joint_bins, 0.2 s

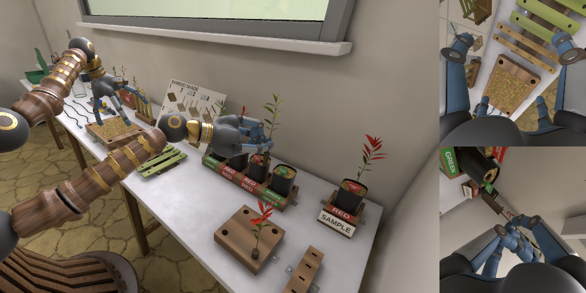R joints -16 -12 21 119 -47 -46 50, 653 -471 245, 76 -61 -23, 18 -15 97, 0, tips 0 34 114, 9 0 178, -1 -8 139, -10 0 178. L joints -89 40 109 135 -27 -100 32, 519 204 188, 32 -3 -95, -31 -95 -8, 195, tips 0 110 179, 110 0 179, 0 -110 179, -110 0 179. Torso joints 515. Base. Camera 150 -721 561, 64 56 -53, 67 -74 2

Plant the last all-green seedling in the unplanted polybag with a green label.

127 140 150 122 181 152 72 0 128 128 128 128 128 128 128 128 128 128 128 128 128 128 128 128 128 128 128 255 128 128 128 128 128 128 128 128 128 128 128 128 128 128 128 128
